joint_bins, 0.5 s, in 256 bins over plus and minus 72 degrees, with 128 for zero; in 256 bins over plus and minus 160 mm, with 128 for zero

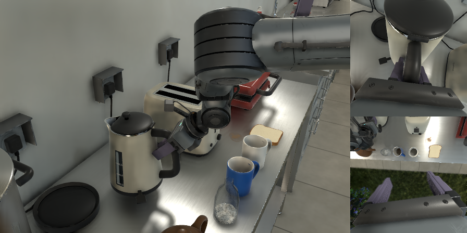R joints 144 26 -114 121 -57 37 -9, 381 -62 499, 6 12 -99, 33 -94 -10, 94. L joints 88 34 -124 96 -45 -49 -16, 598 252 165, 66 23 -72, 32 -95 0, 28. Torso joints 640. Base. Camera 124 823 703, 52 -69 -50, -80 -60 0

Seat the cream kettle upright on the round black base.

128 128 128 128 128 129 128 255 126 129 129 105 131 140 125 0 126 128 128 128
